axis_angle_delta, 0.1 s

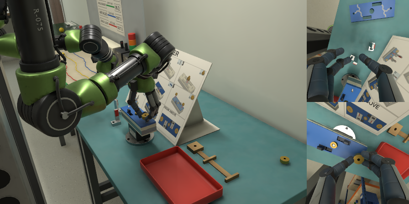R 320 -23 126, 2 -1 -100, 62 -78 2, 15, tips 0 -17 144, 12 15 146, -12 15 146. L 253 229 123, -12 10 -99, 90 44 -6, 25, tips 0 11 146, 12 -40 147, -12 -23 147. Base. Camera 88 -821 584, 28 85 -45, 93 -35 -7

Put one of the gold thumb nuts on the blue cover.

right position: 0.1 0.0 -0.5; rotation: -0.45 -0.68 -0.58 1.7; gripper: 0.0; thumb: 0.0 1.2 -0.4; index: 0.0 -1.3 -0.5; middle: 0.0 -1.1 -0.4
left position: 0.0 0.0 0.0; gripper: 2.5; thumb: 0.0 0.0 0.0; index: 0.0 0.0 0.0; middle: 0.0 0.1 0.1
base: 0.0 0.0 0.0
